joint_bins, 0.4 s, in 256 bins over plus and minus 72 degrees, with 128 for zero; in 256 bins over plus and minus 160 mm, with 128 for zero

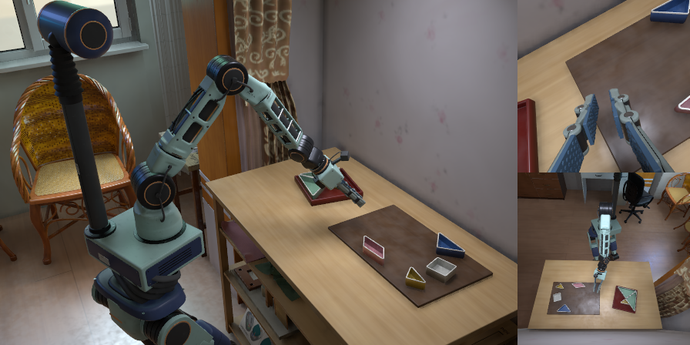R joints 26 36 2 110 -124 14 -45, 598 -307 106, 52 -43 -74, -63 -77 0, 20. Torso joints 338. Base. Camera -702 -1068 1009, 65 60 -47, 66 -75 -5

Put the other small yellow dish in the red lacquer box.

184 133 166 130 76 120 130 37 129 128 128 128
